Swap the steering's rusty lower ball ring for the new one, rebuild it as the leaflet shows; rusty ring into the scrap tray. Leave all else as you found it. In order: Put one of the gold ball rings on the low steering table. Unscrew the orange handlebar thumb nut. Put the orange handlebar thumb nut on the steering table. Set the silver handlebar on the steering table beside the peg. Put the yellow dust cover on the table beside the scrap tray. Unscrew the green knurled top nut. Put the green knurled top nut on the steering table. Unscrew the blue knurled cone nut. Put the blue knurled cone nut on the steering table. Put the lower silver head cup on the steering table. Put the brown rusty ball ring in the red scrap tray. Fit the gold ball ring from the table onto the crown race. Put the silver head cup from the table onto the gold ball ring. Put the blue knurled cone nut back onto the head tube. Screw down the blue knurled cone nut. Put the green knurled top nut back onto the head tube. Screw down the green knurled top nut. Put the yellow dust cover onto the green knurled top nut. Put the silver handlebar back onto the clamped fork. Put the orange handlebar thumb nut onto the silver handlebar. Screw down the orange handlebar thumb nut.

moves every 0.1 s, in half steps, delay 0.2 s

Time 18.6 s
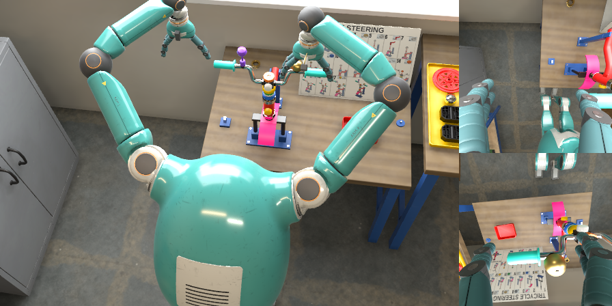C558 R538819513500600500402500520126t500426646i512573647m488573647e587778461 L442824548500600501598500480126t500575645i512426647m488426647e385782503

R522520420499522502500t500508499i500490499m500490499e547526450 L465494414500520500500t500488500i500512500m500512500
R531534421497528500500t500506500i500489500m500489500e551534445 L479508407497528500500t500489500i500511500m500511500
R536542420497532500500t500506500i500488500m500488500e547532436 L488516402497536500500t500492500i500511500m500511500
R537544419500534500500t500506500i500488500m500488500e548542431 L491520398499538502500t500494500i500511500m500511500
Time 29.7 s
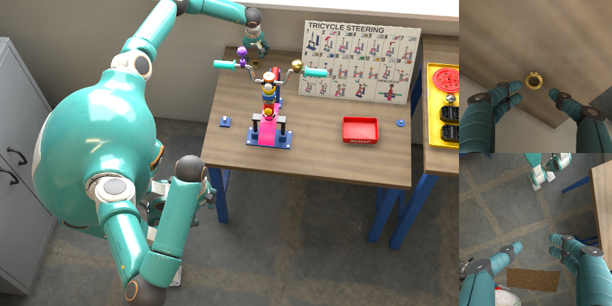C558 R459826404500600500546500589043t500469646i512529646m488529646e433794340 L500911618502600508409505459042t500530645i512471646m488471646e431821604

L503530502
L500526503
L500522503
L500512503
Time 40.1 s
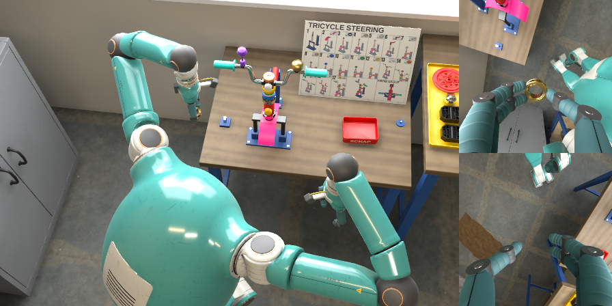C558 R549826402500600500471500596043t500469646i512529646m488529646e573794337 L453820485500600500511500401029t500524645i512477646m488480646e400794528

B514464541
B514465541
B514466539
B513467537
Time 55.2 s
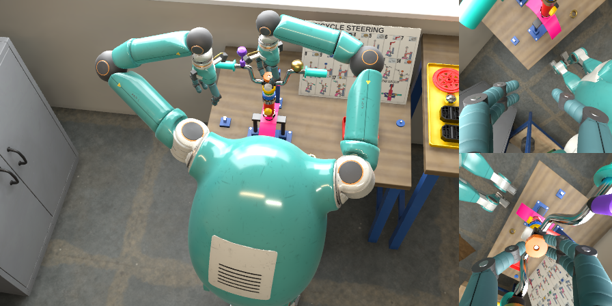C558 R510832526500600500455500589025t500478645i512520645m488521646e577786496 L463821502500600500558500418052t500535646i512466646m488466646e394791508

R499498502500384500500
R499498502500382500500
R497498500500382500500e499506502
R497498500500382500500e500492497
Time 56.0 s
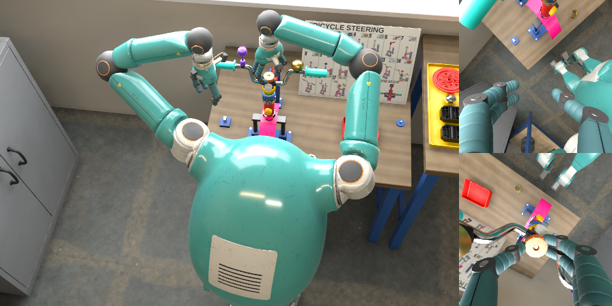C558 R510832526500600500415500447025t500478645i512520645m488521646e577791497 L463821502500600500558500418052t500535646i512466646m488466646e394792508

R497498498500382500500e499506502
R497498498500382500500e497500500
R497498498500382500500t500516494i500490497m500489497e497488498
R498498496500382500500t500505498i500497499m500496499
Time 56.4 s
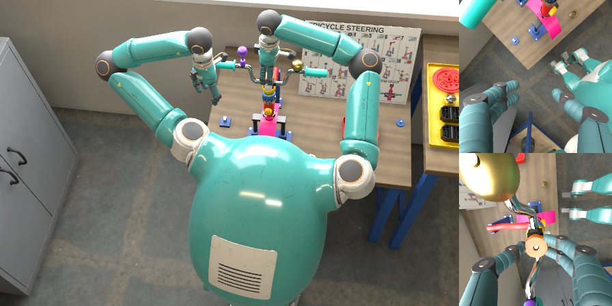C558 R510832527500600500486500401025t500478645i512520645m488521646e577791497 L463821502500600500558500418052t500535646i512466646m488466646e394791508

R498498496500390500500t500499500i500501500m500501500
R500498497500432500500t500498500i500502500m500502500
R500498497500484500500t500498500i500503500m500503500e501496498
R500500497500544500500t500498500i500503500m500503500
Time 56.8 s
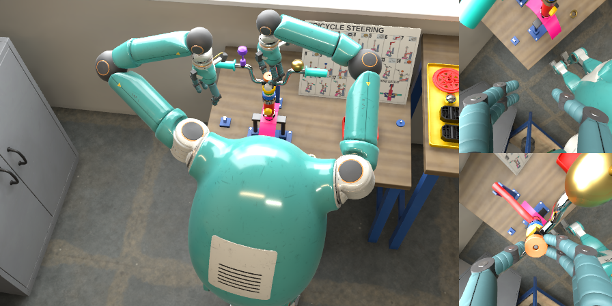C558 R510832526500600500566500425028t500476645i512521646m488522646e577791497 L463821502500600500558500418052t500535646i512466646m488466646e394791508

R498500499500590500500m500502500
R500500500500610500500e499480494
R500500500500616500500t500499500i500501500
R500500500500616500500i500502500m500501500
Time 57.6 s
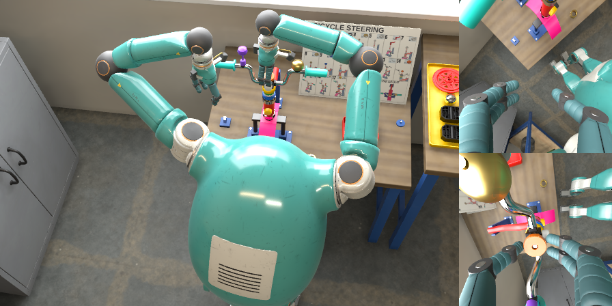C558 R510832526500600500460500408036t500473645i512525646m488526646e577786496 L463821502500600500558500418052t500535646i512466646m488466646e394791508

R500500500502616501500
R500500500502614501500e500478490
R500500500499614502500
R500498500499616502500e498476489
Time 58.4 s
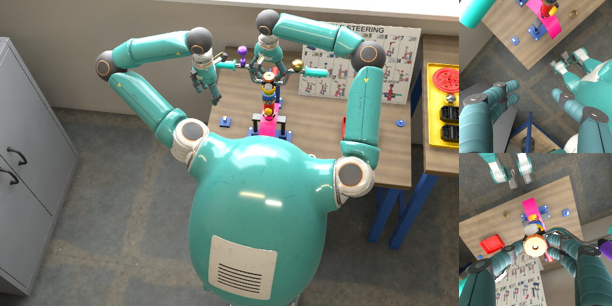C558 R510832526500600500417500556036t500473645i512526647m488526646e576776492 L463821502500600500558500418052t500535646i512466646m488466646e394791508

R500500500500516500500t500508497i500495498m500494498
R502500501500454500500t500516494i500489496m500488496
R500500500500406500500t500520492i500485495m500485495e506518509
R500498500500388500500
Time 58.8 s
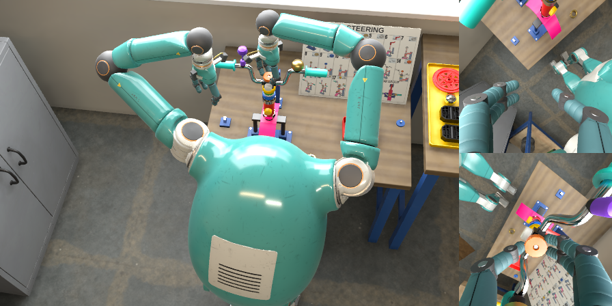C558 R510832526500600500455500589029t500476645i512522646m488523646e575773490 L463821502500600500558500418052t500535646i512466646m488466646e394791508

R499498502500386500500t500520492i500485495m500485495
R499498502500384500500e503522510
R499498502500384500500
R497498500500384500500e499520509
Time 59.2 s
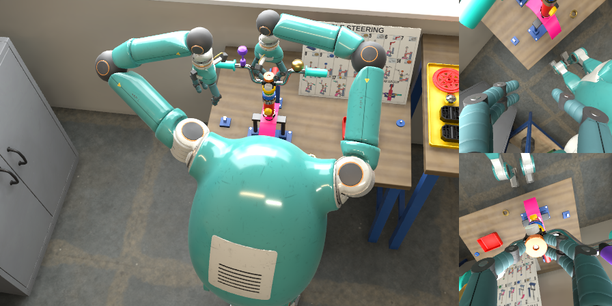C558 R510832526500600500405500532025t500478645i512520646m488521646e577778493 L463821502500600500558500418052t500535646i512466646m488466646e394791508

R497498500500384500500
R497498500501384498500
R497498500501384498500e498516506
R498498499500384500500
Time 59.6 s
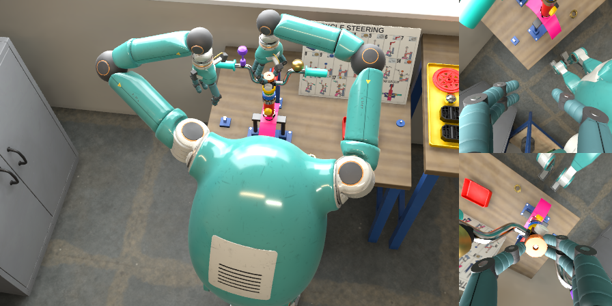C558 R510832526500600500415500447025t500478645i512520646m488521646e577783494 L463821502500600500558500418052t500535646i512466646m488466646e394791508

R498498499500384500500e498514506
R498498499500384500500
R497500498500384500500t500515495i500489497m500489497
R497500498500384500500t500505498i500496499m500496499e493514507
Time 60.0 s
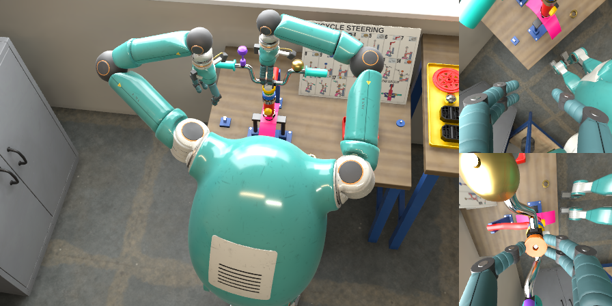C558 R510832526500600500487500401025t500478645i512520646m488521646e577787496 L463821502500600500558500418052t500535646i512466646m488466646e394791508

R498498499500392497500t500499500i500501500m500501500
R498500499501434498500t500498500i500502500m500502500
R498500499500484500500t500497500i500503500m500503500
R501500498500544500500t500498500
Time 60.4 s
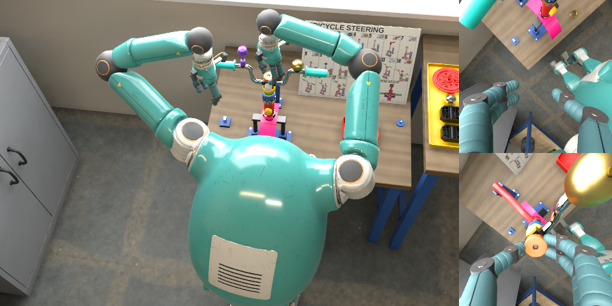C558 R510831526500600500567500425028t500476645i512521646m488522646e576791497 L463821502500600500558500418052t500535646i512466646m488466646e394791508

R500500500500592500500e502482494
R500500500500612500500i500501500m500501500
R500498500500616500500i500501500m500501500
R500500500500616500500e502484494
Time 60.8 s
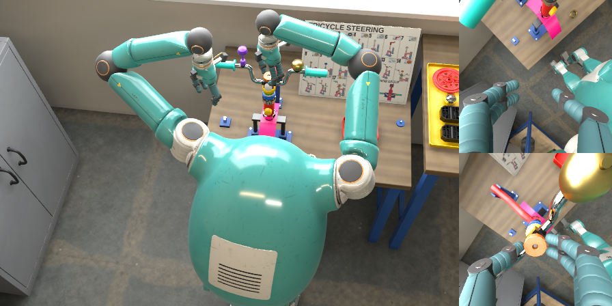C558 R509832526500600500546500411033t500474645i512524646m488524646e577790497 L463821502500600500558500418052t500535646i512466646m488466646e394791508

R500500500502616501500i500501500m500501500
R500500500502616501500t500499500i500502500m500501500e504478491
R501500498500616500500
R500498500500616500500e499478492
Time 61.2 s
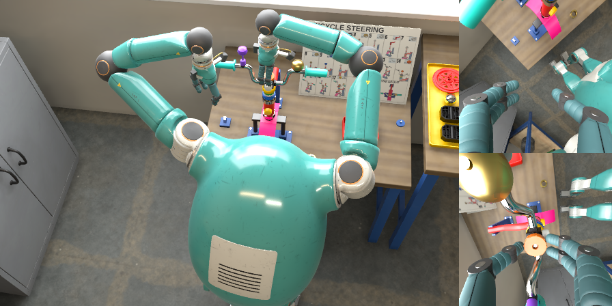C558 R509831526500600500460501408034t500474645i512525646m488525646e577786496 L463821502500600500558500418052t500535646i512466646m488466646e394791508

R500500500499616502500m500501500
R500500500499616502500e500478490
R500500500500616500500
R500498500500614500500e495474489
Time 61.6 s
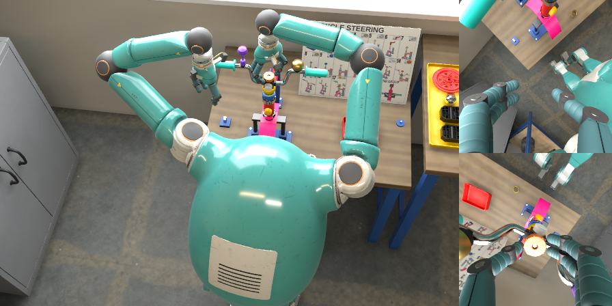C558 R509831526500600500404500472036t500473645i512526646m488526646e577782494 L463821502500600500558500418052t500535646i512466646m488466646e394791508

R500500500502614501500t500503501i500497501m500497501
R500500500500616500500t500504501i500496501m500496501
R500500500500608500500t500504500i500496500m500495500e494476488
R500500500500568500500t500501500i500499500m500498500
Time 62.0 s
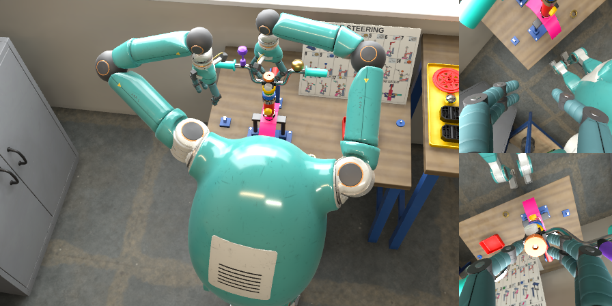C558 R509831526500600500417500556036t500473645i512526646m488526646e576776492 L463821502500600500558500418052t500535646i512466646m488466646e394791508

Rt500506498i500496499m500496499
Rt500514495i500491497m500491497
hold
R499500502500492500500t500515495i500491497m500490497
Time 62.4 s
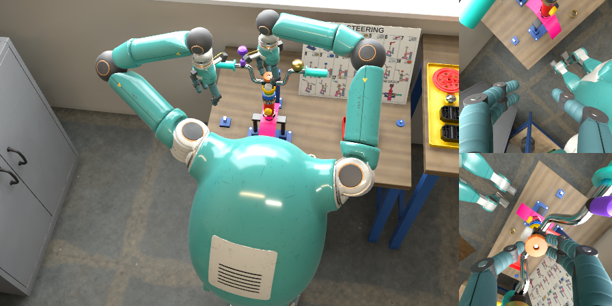C558 R510832526500600500456500590030t500475646i512522647m488522647e575773490 L463821502500600500558500418052t500535646i512466646m488466646e394791508

R499498502500452500500t500516494i500489496m500489496
R499498502500408500500t500519493i500488496m500488496e506520509
R499498502500386500500t500521492i500486495m500486495
R497498500500382500500e503522510
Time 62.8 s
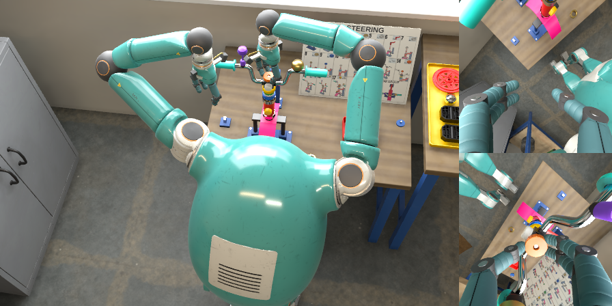C558 R510832526500600500443500582027t500477645i512521646m488520646e576774491 L463821502500600500558500418052t500535646i512466646m488466646e394791508

R497498500500384500500t500520492
R497498500500382500500e503522510
R497498500500382500500
R498498499500382500500e501520508
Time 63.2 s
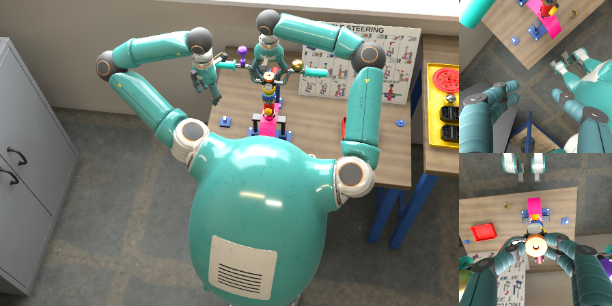C558 R510832526500600500401500511026t500477645i512521646m488520646e577779493 L463821502500600500558500418052t500535646i512466646m488466646e394792508

R498498499500384500500
R497498498500382500500
R497498498500384500500e498516506
R498498499500384500500
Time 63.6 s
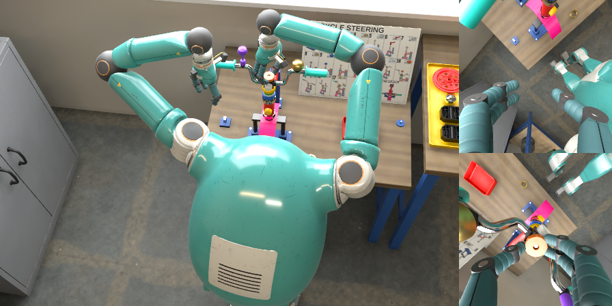C558 R510832526500600500429500430026t500477645i512521646m488520646e577784495 L463821502500600500558500418052t500535646i512466646m488466646e394791508

R500498497501384498500
R500498497501384498500t500515495i500489497m500490497e499514504
R500500497498384499500t500505498i500496499m500497499
R500500497498392499500t500499500i500501500m500501500
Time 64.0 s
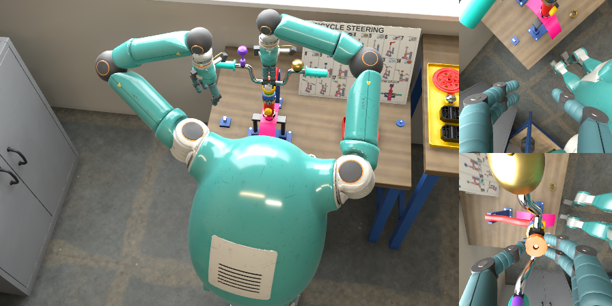C558 R510831526500600500509500400026t500477645i512521646m488520646e577789497 L463821502500600500558500418052t500535646i512466646m488466646e394791508

R500498497500432500500t500498500i500502500m500502500
R500500500500484500500t500498500i500503500m500504500
R500500500500546500500t500498500i500503500e500488497
R500500500500592500500i500502500
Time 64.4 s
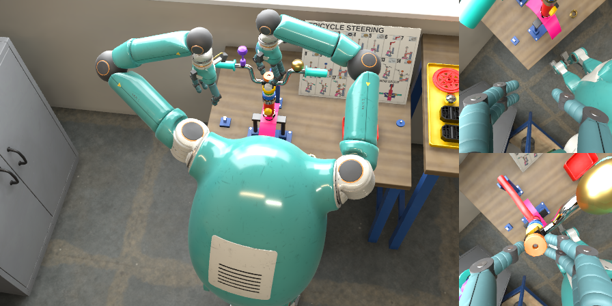C558 R509831526500600500573500432030t500475645i512523646m488521646e577792498 L463821502500600500558500418052t500535646i512466646m488466646e394791508

R502500501500612500500e503478492
R502500501500616500500
R500500500500616500500i500501500m500502500
R498500499500616500500t500499500e500480493
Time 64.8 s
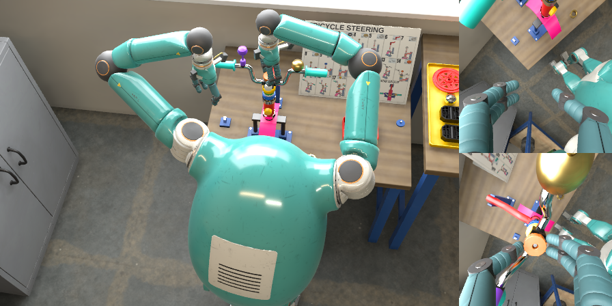C558 R510831526500600500525500403034t500473645i512525646m488524646e577789497 L463821502500600500558500418052t500535646i512466646m488466646e394791508

R500500500500616500500i500501500
R500498500500614500500
R500500500500614500500e501480491
R500500500500616500500i500501500
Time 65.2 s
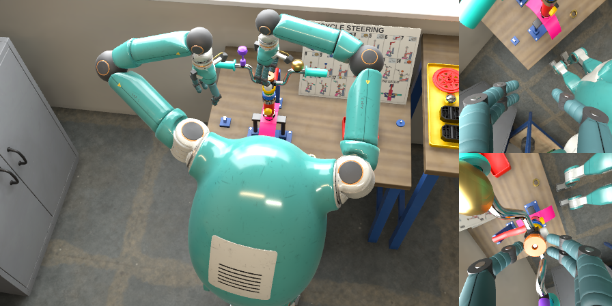C558 R510831526500600500441500419036t500472645i512526646m488526646e577785495 L463821502500600500558500418052t500535646i512466646m488466646e394791508

R500500500502616501500e500476490
R500500500502616501500
R500498500500616500500e498476489
R500500500500614500500t500504500i500497500m500497500
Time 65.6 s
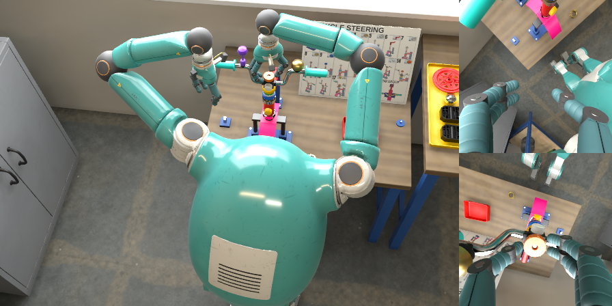C558 R509831526500600500400500494037t500472645i512527646m488526646e577780493 L463821502500600500558500418052t500535646i512466646m488466646e394791508

R500500500500614500500i500496500m500496500e496476488
R500500500500608500500t500504500
R500498500502568501500t500499500i500496500m500496500
R500500500500514503500t500502499i500499500m500499500
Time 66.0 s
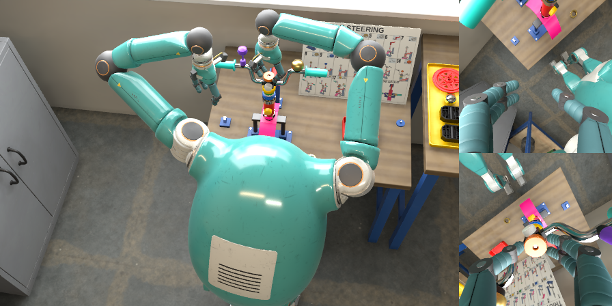C558 R510831526501600500432500573033t500475645i512525646m488524646e576775491 L463821502500600500558500418052t500535646i512466646m488466646e394791508

R500500500500454500500t500509498i500496499m500495499e503506502
R500500500498408499500t500516495i500491497m500490497
R499500502500388500500t500519493i500488496m500487496e504524512
R499500502500384500500t500520492i500487496m500485495
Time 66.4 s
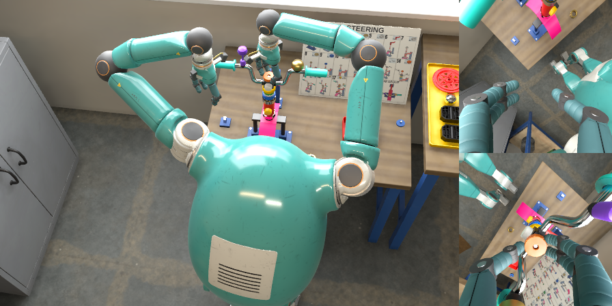C558 R510831526500600500443500582029t500475645i512522646m488522646e576774491 L463821502500600500558500418052t500535646i512466646m488466646e394791508

R499500502500384500500e503522510
R499500502500384500500t500521492i500487496m500484495
R499500502500384500500
R497500500500384500500e499520509
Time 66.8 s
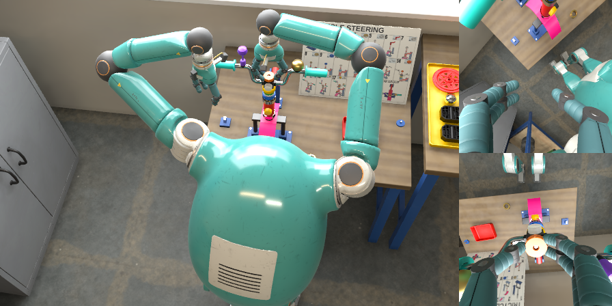C558 R510831526500600500401500510026t500477645i512519645m488521646e577779493 L463821502500600500558500418052t500535646i512466646m488466646e394791508

R497500500500384500500
R497500500501382498500
R496500499501384498500e495516507
R496500499500384500500
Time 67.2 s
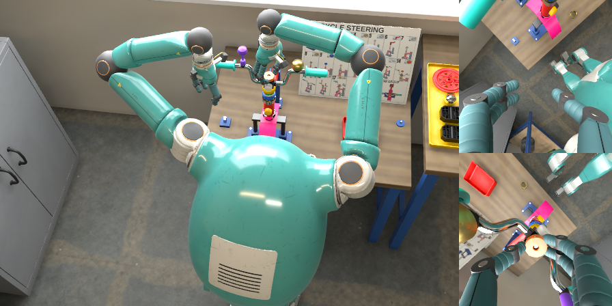C558 R510831526500600500429500430026t500477645i512519645m488521646e577784495 L463821502500600500558500418052t500535646i512466646m488466646e394791508

R497500498500384500500
R497500498500382500500t500516494i500491497m500488496e499514504
R497500498498382499500t500506498i500497499m500496499
R497500498498392499500t500499500i500501500m500501500
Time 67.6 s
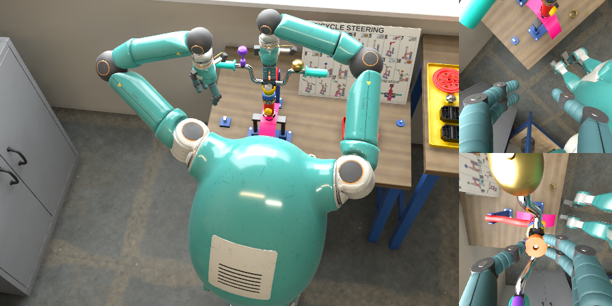C558 R510831526500600500508500400026t500477645i512519645m488520646e577789497 L463821502500600500558500418052t500535646i512466646m488466646e394791508

R497500498500432500500t500498500i500502500m500502500
R500500497502484501500t500497500i500503500m500503500
R500500497500544500500m500503500e502490497
R500500500500592500500
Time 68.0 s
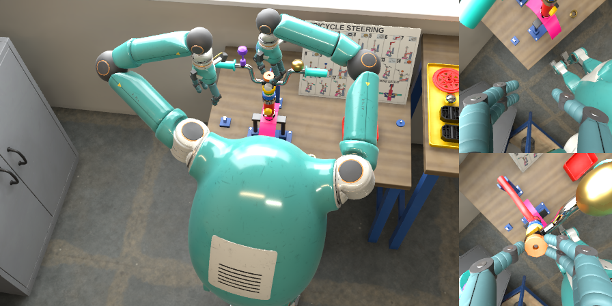C558 R510831526500600500573500431030t500475645i512521646m488522646e576792498 L463821502500600500558500418052t500535646i512466646m488466646e394791508

R500500500500612500500i500502500m500502500e502482494
R500500500500616500500i500502500
R500500500500616500500i500502500m500501500e503480492
R500500500500616500500i500502500m500501500
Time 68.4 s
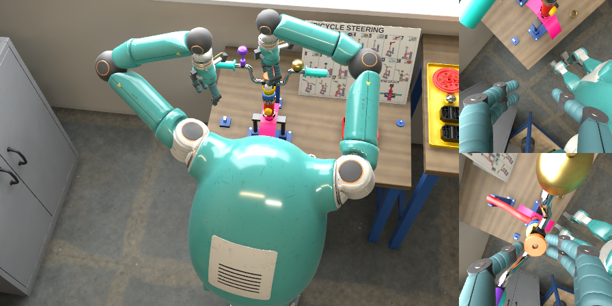C558 R510831526500600500525500403034t500473645i512523646m488525646e577789497 L463821502500600500558500418052t500535646i512466646m488466646e394791508

R500500500500616500500i500502500
R500500500500614500500i500501500m500501500e501478491
R500498500500614500500i500501500
R500498500500616500500i500501500
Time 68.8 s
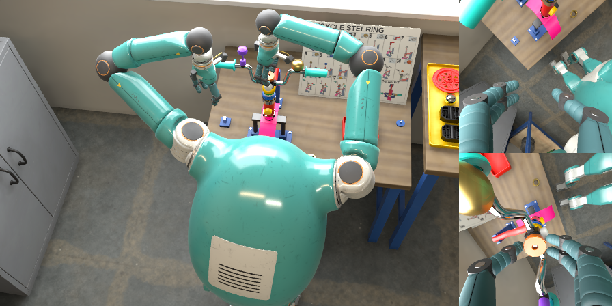C558 R510831526500600500441500419036t500473645i512526646m488526646e577786495 L463821502500600500558500418052t500535646i512466646m488466646e394791508

R500500500502616501500i500501500e502478490
R500500500502616501500t500499500i500500501
R500500500500616500500e494472488
R500500500499616502500t500504500i500497500m500497500
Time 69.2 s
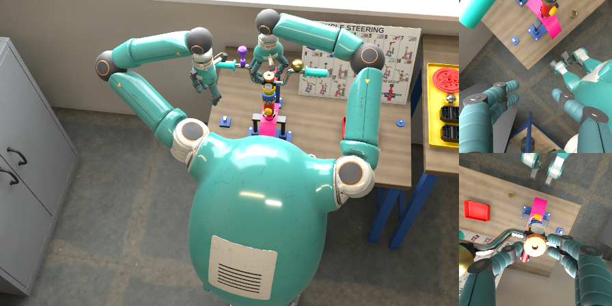C558 R510831526500600500400500494037t500473645i512527646m488526646e577780493 L463821502500600500558500418052t500535646i512466646m488466646e394791508

R500498500500614500500i500495500m500496500
R500500500500606500500t500504500i500495500m500496500e494476488
R500500500500568500500t500499500i500495500m500496500
Rt500502500i500499500m500499500
